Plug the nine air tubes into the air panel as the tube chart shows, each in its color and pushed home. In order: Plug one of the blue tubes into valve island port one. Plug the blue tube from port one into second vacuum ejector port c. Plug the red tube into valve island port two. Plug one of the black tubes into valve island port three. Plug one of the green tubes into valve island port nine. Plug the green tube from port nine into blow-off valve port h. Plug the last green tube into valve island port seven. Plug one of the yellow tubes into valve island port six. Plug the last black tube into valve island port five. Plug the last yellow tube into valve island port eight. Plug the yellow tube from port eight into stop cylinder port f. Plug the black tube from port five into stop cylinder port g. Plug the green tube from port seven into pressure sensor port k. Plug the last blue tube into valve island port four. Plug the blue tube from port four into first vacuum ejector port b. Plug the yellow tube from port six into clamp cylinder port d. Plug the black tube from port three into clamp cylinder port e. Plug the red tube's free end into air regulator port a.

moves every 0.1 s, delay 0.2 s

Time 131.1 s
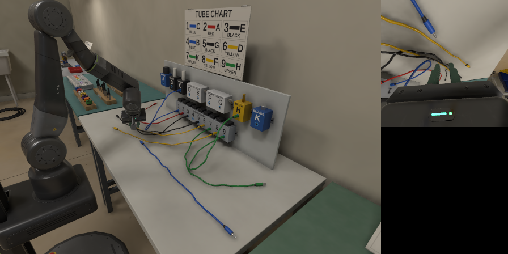C526 R425621497480582554406501465022e392497432

R467505522500481500500
R466505522500481500500
R466505522500482500500
R468504521500483500500
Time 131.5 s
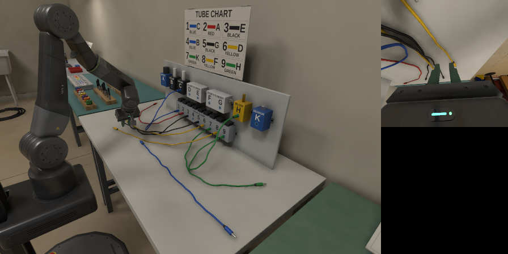C526 R412623506467582547418500443022e391500441

R472503518501484500500
R479503514501488501500
R486501509500493501500
R493500504500496500500
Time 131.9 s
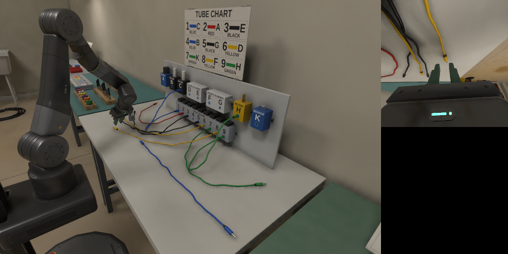C526 R398626515456582537436500423022e389502450

hold
R499500499
hold
hold
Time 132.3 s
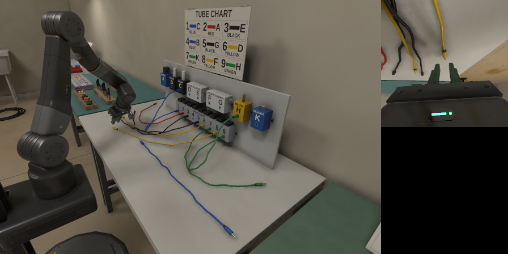C526 R393626519452582532445500417022e388504453

R500501499
R500504499
R500509499
R500513499
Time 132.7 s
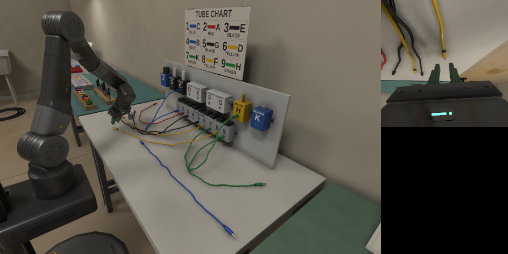C526 R393627519452582532444500417022e389504453

R499516499
R499516498
R499513498
R500507499
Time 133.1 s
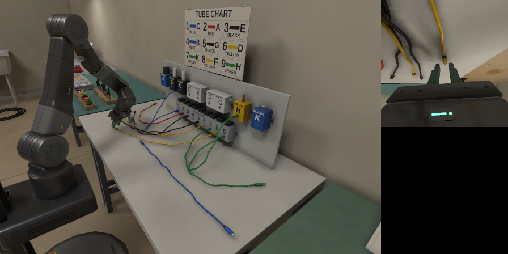C526 R392632518452582532444500417022e390506457

R500503499
hold
hold
R500499499500500500478
